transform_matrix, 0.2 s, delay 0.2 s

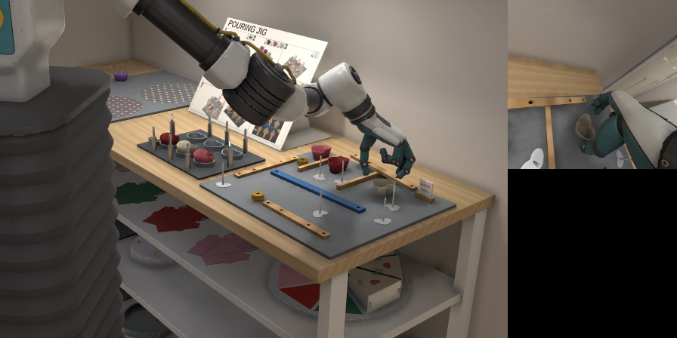R 322 -681 863, 0 1 -100, 8 -100 0, 57, tips 15 11 124, 24 83 125, 6 83 125, -10 40 66, -21 39 59. Base. Camera -1126 -577 1447, 92 11 -38, 13 -99 1
matrix: 0.997 0.078 0.001 0.322 0.078 -0.997 0.005 -0.681 0.002 -0.005 -1.000 0.863; gripper: 0.057; thumb: 0.015 0.011 0.124; index: 0.024 0.083 0.125; middle: 0.006 0.083 0.125; ring: -0.010 0.040 0.066; little: -0.021 0.039 0.059
base: 0.000 0.000 0.000

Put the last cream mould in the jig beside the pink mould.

matrix: 0.998 0.064 0.001 0.321 0.064 -0.998 0.000 -0.684 0.001 0.000 -1.000 0.860; ring: -0.010 0.040 0.067
